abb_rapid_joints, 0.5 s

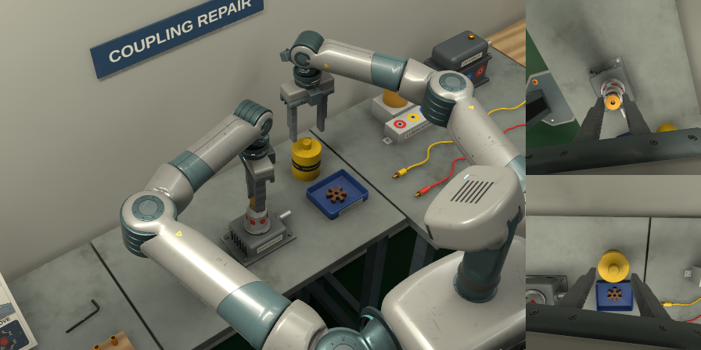R joints 95 12 -89 53 -88 95 -139, 773 -104 154, 0 -1 -100, 0 -100 1, 70. L joints 99 28 -94 95 98 -89 150, 629 117 147, 0 0 -100, 99 -11 0, 37. Torso joints 683. Base. Camera -372 579 1394, 62 -30 -72, -46 -89 -3
T_ROB_R: MoveAbsJ [95.2,12.3,-88.9,53.3,-87.6,95.0,-138.8], vmax, fine, tool0;
T_ROB_R: g_MoveTo 70.2;
T_ROB_L: MoveAbsJ [99.2,28.0,-94.4,95.1,97.5,-89.3,150.4], vmax, fine, tool0;
T_ROB_L: g_MoveTo 36.8;
Set_torso [682.6];
Set_base [0.0,0.0,0.0];

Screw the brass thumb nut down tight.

T_ROB_R: MoveAbsJ [95.2,12.3,-88.9,53.2,-87.6,95.0,-138.8], vmax, fine, tool0;
T_ROB_L: MoveAbsJ [99.2,28.1,-94.5,95.0,97.6,-89.3,158.3], vmax, fine, tool0;
T_ROB_L: g_MoveTo 0.0;
Set_base [0.1,0.0,0.0];
